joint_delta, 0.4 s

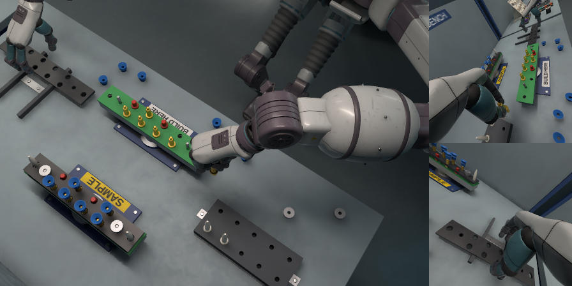R joints 98 65 -43 104 65 -80 28, 790 -416 79, 0 0 -100, 100 5 0, 71, tips 22 12 154, 30 104 155, 6 104 155. L joints 143 56 -93 104 99 -62 2, 769 189 153, 1 2 -100, -69 73 1, 0, tips 21 -44 153, 25 -70 155, 9 -56 79. Torso joints 268. Base. Camera 1088 428 1058, -36 -27 -89, -63 78 2

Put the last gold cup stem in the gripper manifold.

R500500500500500500500499t500500500i500500500m500500500 L522433499553452507643501t502486496i502514495m500500500 B500500500
